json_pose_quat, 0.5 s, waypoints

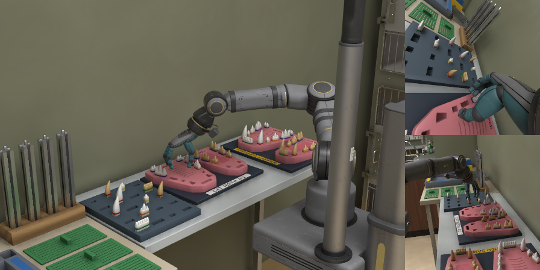R 507 137 891, 0 -1 -100, 65 76 0, 40, tips 13 13 104, 17 65 106, 4 65 105. Base. Camera -744 1271 1605, 67 -66 -34, -70 -71 0
{"arm": {"position": [0.507, 0.137, 0.891], "rotation": [0.003, 0.347, 0.938, -0.003], "gripper": 0.040, "thumb": [0.013, 0.013, 0.104], "index": [0.017, 0.065, 0.106], "middle": [0.004, 0.065, 0.105]}, "base": [0.000, 0.000, 0.000]}

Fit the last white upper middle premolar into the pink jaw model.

{"arm": {"position": [0.451, 0.298, 0.890], "rotation": [0.001, 0.632, 0.775, 0.001]}}
